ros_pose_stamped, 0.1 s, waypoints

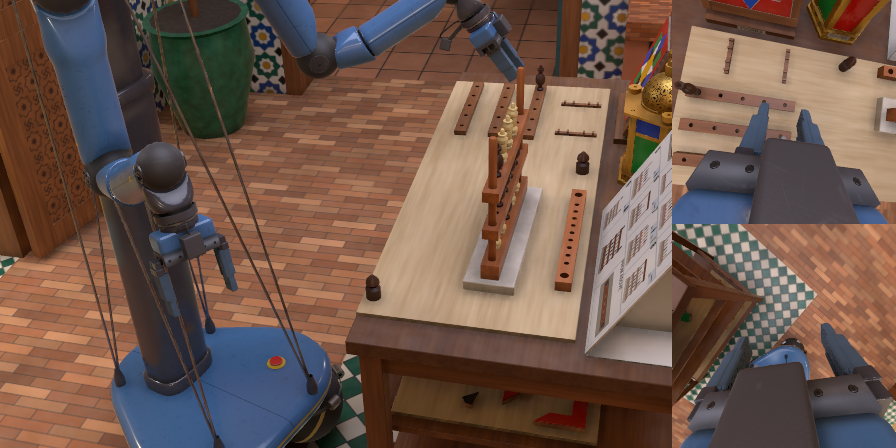R 416 -358 968, 27 -11 -96, -39 -92 0, 94. L 546 534 1009, 56 16 -81, 28 -96 0, 39. Base. Camera 1334 -1190 1890, -50 66 -55, 83 56 -8
right_pose: {position: {x: 0.4165, y: -0.3580, z: 0.9676}, orientation: {x: 0.969, y: -0.199, z: 0.145, w: 0.029}}
right_gripper: {position: 0.0940}
left_pose: {position: {x: 0.5456, y: 0.5338, z: 1.0088}, orientation: {x: -0.942, y: -0.133, z: -0.304, w: 0.042}}
left_gripper: {position: 0.0394}
base: {forward: 0.0000, left: 0.0000, turn_left: 0.000}

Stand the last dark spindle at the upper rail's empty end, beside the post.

right_pose: {position: {x: 0.4165, y: -0.3581, z: 0.9676}, orientation: {x: 0.970, y: -0.193, z: 0.143, w: 0.028}}
left_pose: {position: {x: 0.5326, y: 0.5853, z: 0.9934}, orientation: {x: -0.951, y: -0.134, z: -0.276, w: 0.038}}
base: {forward: 0.0001, left: -0.0001, turn_left: 0.000}
